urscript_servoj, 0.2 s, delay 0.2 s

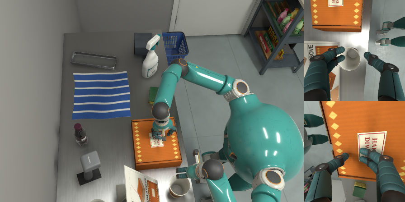R joints 130 51 -73 88 116 -103 71, 479 -66 93, -17 1 -99, 99 -1 -17, 26, tips 0 -23 145, 12 20 146, -12 20 146. L joints 124 81 -52 116 -62 95 -109, 422 153 169, 14 -26 -95, -99 1 -15, 46, tips 0 32 145, 12 -31 146, -12 -31 146. Torso joints 368. Base. Camera 698 478 1307, -13 -51 -85, -99 13 7
servoj([2.2646, 0.8940, -1.2728, 1.5439, 2.0322, -1.8002, 1.2319]) # right
rq_move(203) # right
set_thumb([0.000, -0.023, 0.145]) # right
set_index([0.012, 0.020, 0.146]) # right
set_middle([-0.012, 0.020, 0.146]) # right
servoj([2.1684, 1.4053, -0.9114, 2.0332, -1.0758, 1.6593, -1.8947]) # left
rq_move(161) # left
set_thumb([0.000, 0.032, 0.145]) # left
set_index([0.012, -0.031, 0.146]) # left
set_middle([-0.012, -0.031, 0.146]) # left
set_torso([0.368])
set_base([0.000, 0.000, 0.0000])

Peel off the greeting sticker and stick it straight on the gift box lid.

servoj([2.2743, 0.8895, -1.2674, 1.5301, 2.0417, -1.8163, 1.2306]) # right
rq_move(201) # right
set_thumb([0.000, -0.022, 0.145]) # right
set_index([0.012, 0.021, 0.147]) # right
set_middle([-0.012, 0.022, 0.147]) # right
set_base([0.000, 0.000, -0.0003])
